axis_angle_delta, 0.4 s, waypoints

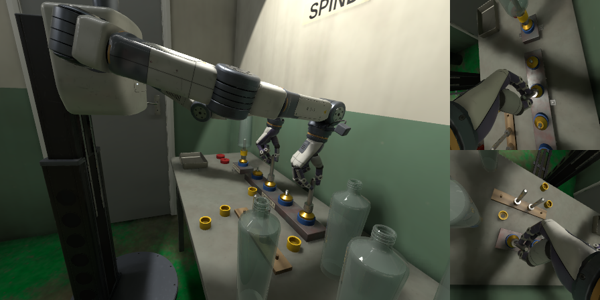R 671 -221 888, 43 -6 -90, -90 12 -43, 11, tips 15 33 124, 25 58 126, 5 61 125, -10 40 59, -21 40 54. L 631 6 885, 26 -35 -90, 53 -73 43, 12, tips 17 -35 124, 24 -60 125, 6 -64 126, -10 -40 60, -21 -39 55. Base. Camera 304 -748 1166, 15 94 -30, 99 -15 4

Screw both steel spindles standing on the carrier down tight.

right position: 0.1 0.1 0.0; rotation: 0.00 0.00 -1.00 58.8; gripper: 0.0; thumb: 0.3 1.5 -0.5; index: -0.2 -0.8 -0.3; middle: 0.0 -1.0 -0.4; ring: -0.1 0.2 -0.4; little: 0.0 0.2 -0.3
left position: 0.1 0.1 0.0; rotation: -0.01 0.00 -1.00 58.7; gripper: 0.0; thumb: -0.1 -1.4 -0.5; index: -0.1 0.7 -0.2; middle: 0.0 1.0 -0.4; ring: 0.0 -0.1 -0.3; little: 0.0 -0.1 -0.2
base: 0.0 0.0 0.0
